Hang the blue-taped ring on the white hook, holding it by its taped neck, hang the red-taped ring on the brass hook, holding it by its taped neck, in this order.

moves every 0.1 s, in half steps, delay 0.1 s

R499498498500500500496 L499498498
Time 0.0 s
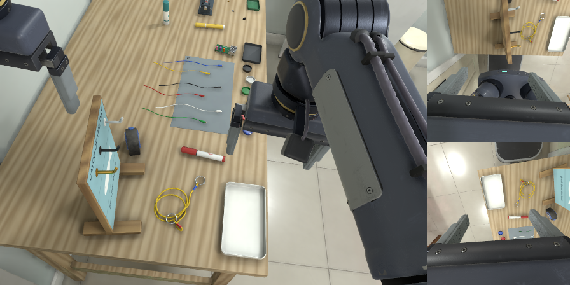C556 R533596312500600500401500515110e544545235 L448580318500600500599500485110e399543261

R496510501500490500500
R490526507500474500488
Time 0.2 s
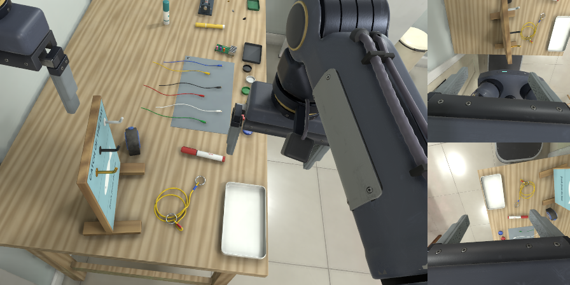C556 R533596312500600500401500514110e544545235 L448580318500600500599500485110e399543261

R486546515500456500500
R480564521500440500486
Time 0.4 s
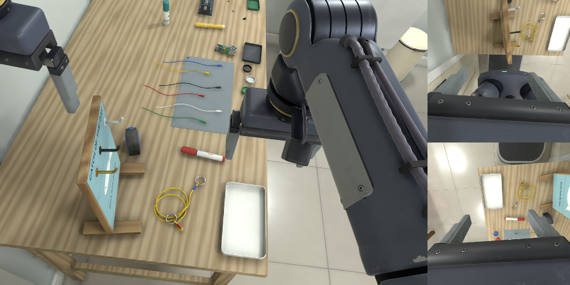C556 R532600313500600500400500502098e544545236 L448580318500600500599500485110e399543261

R478576525500430500500
R476578526500426500492
